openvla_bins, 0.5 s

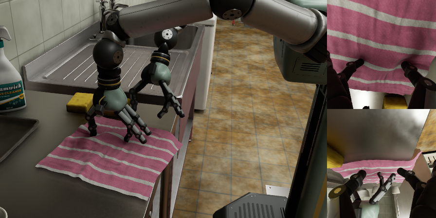R -49 3 1046, -24 96 -14, 94 20 -27, 68, tips 0 -43 145, 23 103 129, 0 42 146, -23 102 129. L -148 71 977, -4 90 43, -97 -13 20, 82, tips 0 54 145, 23 -102 129, 0 -46 146, -23 -102 129. Camera 529, 4 -89 -45

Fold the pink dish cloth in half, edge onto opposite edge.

128 128 128 128 128 128 138 128 128 128 128 128 128 128 128 128 128 128 128 131 129 126 129 122 125 169 128 127 128 128 128 128 128 125 128 128 128 128
